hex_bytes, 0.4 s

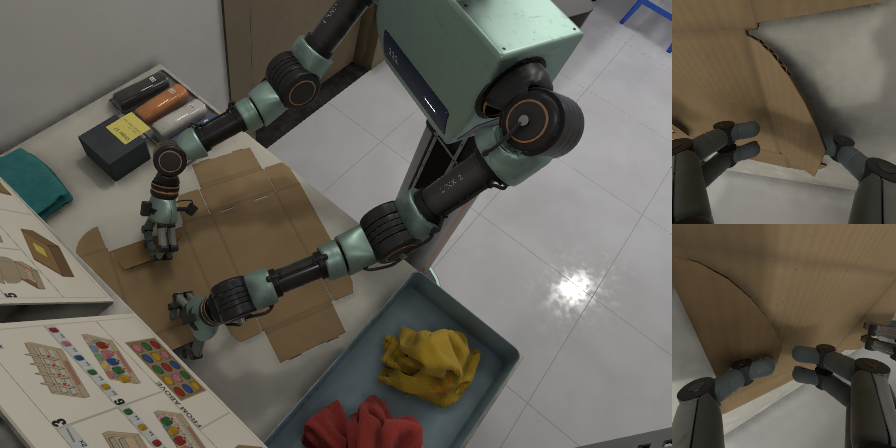R -287 1058 509, -15 73 -66, 62 -45 -64, 16, tips 0 -17 129, 12 16 131, -12 15 131. L -206 1064 338, -54 84 0, 32 20 -93, 47, tips 0 33 130, 12 -31 131, -12 -31 131. Base. Camera 1080, 11 86 51, 99 -12 0

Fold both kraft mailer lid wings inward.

800800800800800800C588008008008008008008008008007796BE73C9617F4807A1D800800800800800800800800800800800800
